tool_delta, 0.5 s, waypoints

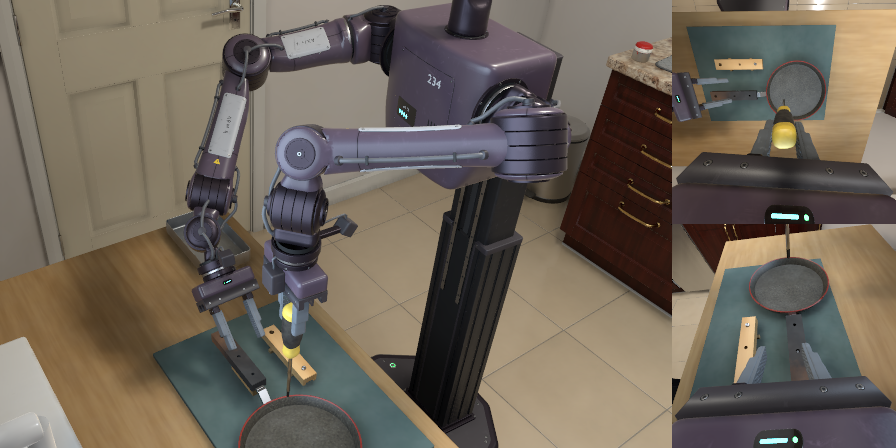R -100 956 918, 44 68 -59, -81 1 -59, 50. L -11 752 765, 0 100 0, 51 0 -86, 29. Base. Camera 1042, 4 60 80, 100 -7 0

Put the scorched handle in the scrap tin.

R482521486500500500500 L500500500500500500472 B500500500
